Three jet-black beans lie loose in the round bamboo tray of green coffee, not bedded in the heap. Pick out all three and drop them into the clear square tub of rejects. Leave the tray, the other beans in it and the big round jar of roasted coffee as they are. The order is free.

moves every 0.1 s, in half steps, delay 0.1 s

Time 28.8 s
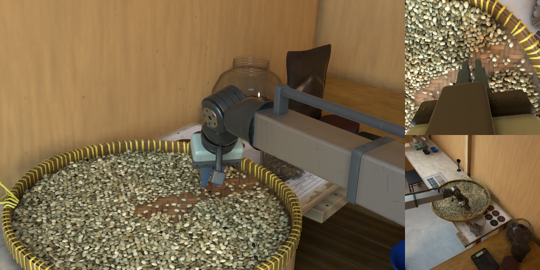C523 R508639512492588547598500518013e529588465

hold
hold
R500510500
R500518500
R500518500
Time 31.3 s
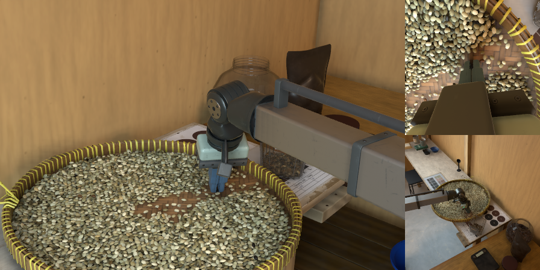C523 R512644513494594532598500518005e530589474

hold
hold
hold
hold
hold
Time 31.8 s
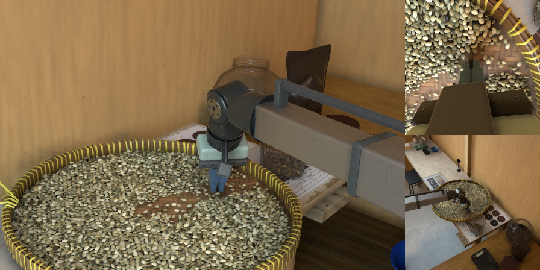C523 R512644513494594532598500518005e530589474

hold
hold
hold
hold
hold
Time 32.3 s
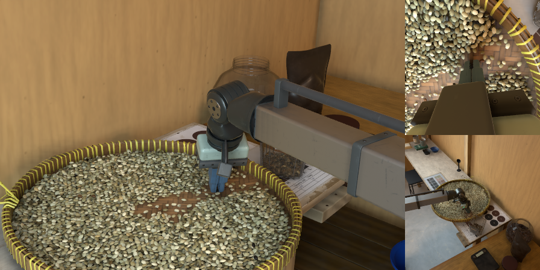C523 R512644513494594532598500518005e530589474

hold
hold
hold
hold
hold
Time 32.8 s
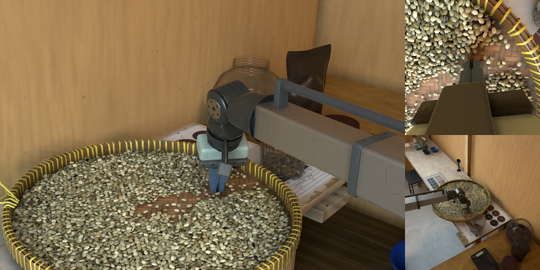C523 R512644513494594532598500518005e530589474

hold
hold
hold
hold
hold
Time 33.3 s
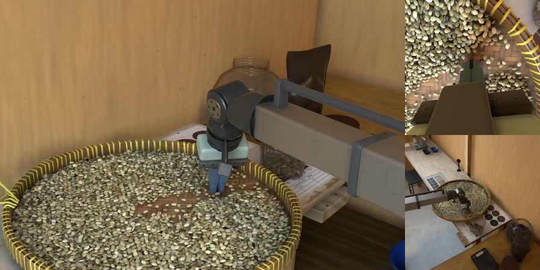C523 R512644513494594532598500518005e530589474

hold
hold
hold
R502484500
R504464502
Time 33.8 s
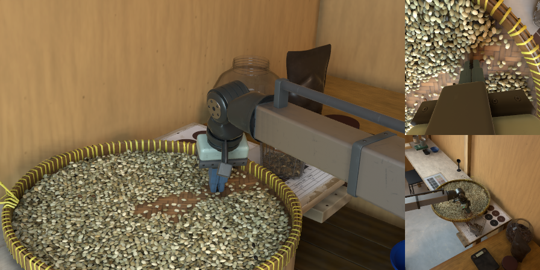C523 R512643513494594532598500518005e530589474

R513434511
R524412522
R539410533
R553416542
R562432550
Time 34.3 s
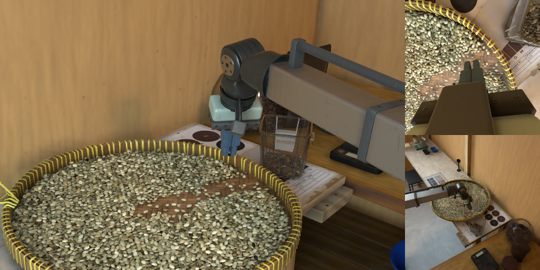C523 R519623519494594532598500518005e535572478

R573444559
R577464564
R581484568
R579510564
R573534559
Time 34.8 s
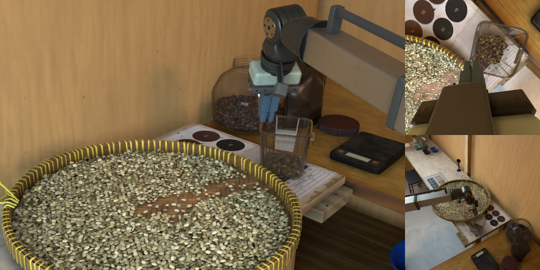C523 R540613536494594532598500518005e552561493

R551550542
R530554522
R513544509
R504526504
R500514500
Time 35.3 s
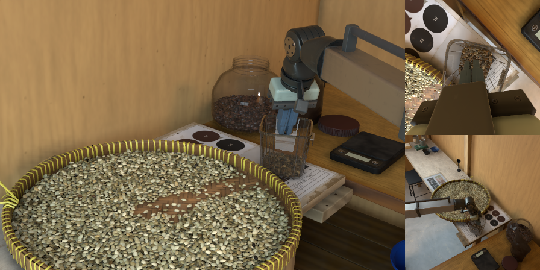C523 R550625544494594532598500518005e563571502

hold
hold
hold
hold
hold
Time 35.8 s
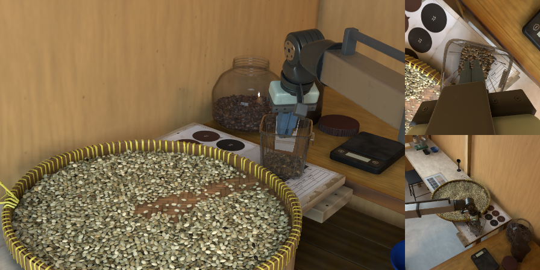C523 R550626544494594532598500518005e563573502

hold
hold
hold
hold
hold
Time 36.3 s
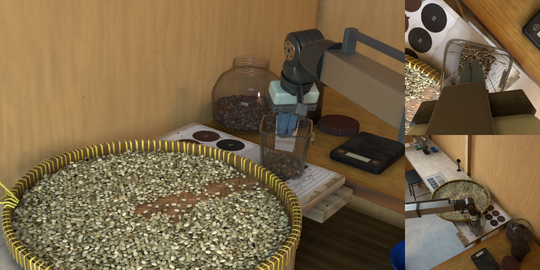C523 R550626544494594532598500518005e563573502

hold
hold
hold
hold
hold
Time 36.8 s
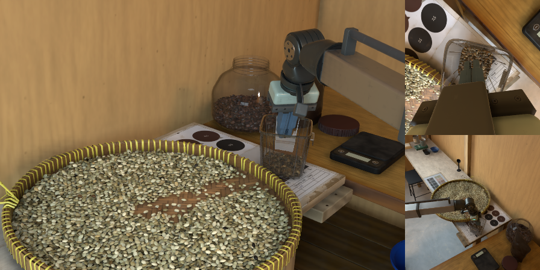C523 R550626544494594532598500518005e563573502

hold
hold
hold
hold
hold
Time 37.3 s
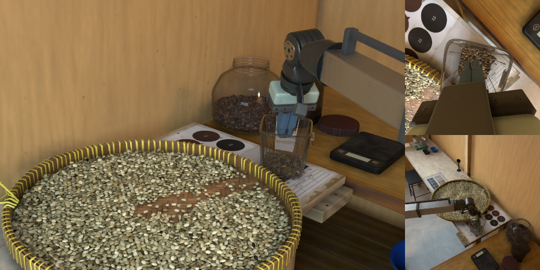C523 R550626544494594532598500518005e563573502

hold
hold
hold
hold
hold
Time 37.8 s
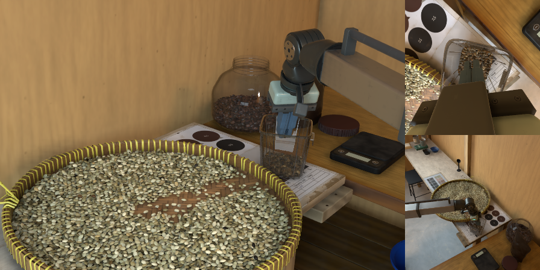C523 R550626544494594532598500518005e563573502

hold
hold
hold
hold
hold
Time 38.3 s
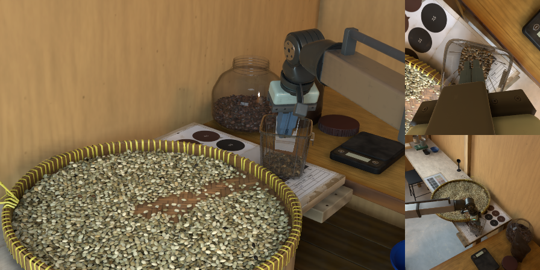C523 R550626544494594532598500518005e563573502

hold
hold
R500500500500500500510
hold
hold
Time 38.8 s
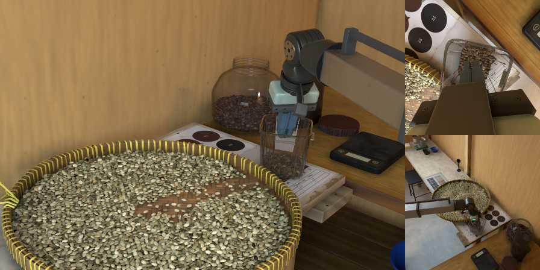C523 R550626544494594532598500518005e563573502

hold
hold
hold
R500492500
R500476500
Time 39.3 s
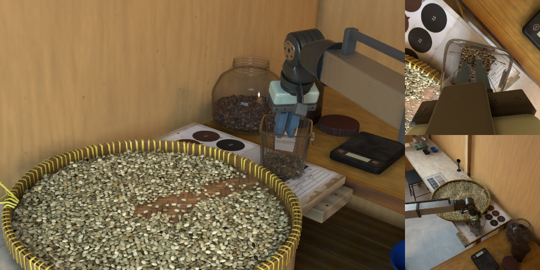C523 R550626544494594532598500518015e563573502

R500448500
R500416500
R500396502500500500540
R500392502498500500540
R500408500498500500540
